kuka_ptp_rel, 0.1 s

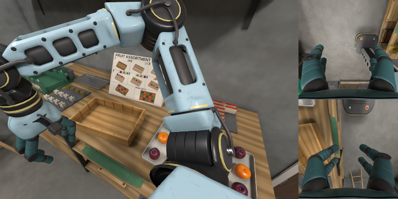R joints 145 35 -126 111 -50 79 147, 403 -133 252, 0 -1 -100, -1 100 -1, 48, tips 19 -30 131, 19 34 131, -19 34 131, -19 -34 131. L joints 28 120 -6 119 -55 97 -68, 321 385 296, 0 -1 -100, 0 -100 1, 112, tips 19 66 131, 19 -66 131, -19 -66 131, -19 66 131. Torso joints 643. Base. Head -62 38. Camera 92 -75 556, 37 -70 -61, -89 -46 0

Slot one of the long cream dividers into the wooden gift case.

R: PTP_REL {A1 -0.67, A2 6.08, A3 0.29, A4 2.73, A5 -3.68, A6 2.54, A7 -0.37}
R: GRIP(26.1)
R: SET_thumb({thumb_x 0.0, thumb_y 4.5, thumb_z 0.0})
R: SET_index({index_x 0.0, index_y -3.1, index_z 0.0})
R: SET_middle({middle_x 0.0, middle_y -3.1, middle_z 0.0})
R: SET_ring({ring_x 0.0, ring_y 3.1, ring_z 0.0})
L: PTP_REL {A1 -0.05, A2 -0.01, A3 0.01, A4 0.00, A5 -0.02, A6 -0.03, A7 0.01}
